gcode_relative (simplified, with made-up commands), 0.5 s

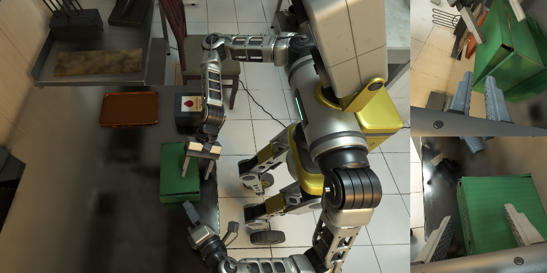R 399 78 79, 29 61 -74, 93 -1 36, 70. L 420 192 97, 46 -87 -19, -31 5 -95, 18. Base. Camera 390 385 846, -3 -51 -86, -100 4 2

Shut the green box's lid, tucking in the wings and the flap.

T1 G91 G1 X-1.0 Y-0.1 Z-15.7 A0.0 B0.0 C0.0 S69.7
